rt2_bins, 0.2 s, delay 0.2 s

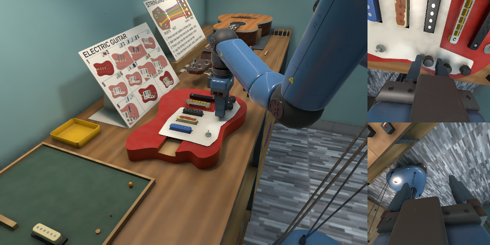R 357 -382 118, 0 0 -100, -5 -100 0, 94. L 465 29 80, 0 0 -100, 37 -93 0, 36. Base. Camera 8 630 529, 61 -57 -55, -70 -71 -4

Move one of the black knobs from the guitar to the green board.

0 128 128 128 128 128 128 0 128 128 128 128 128 128 254 128 128 128
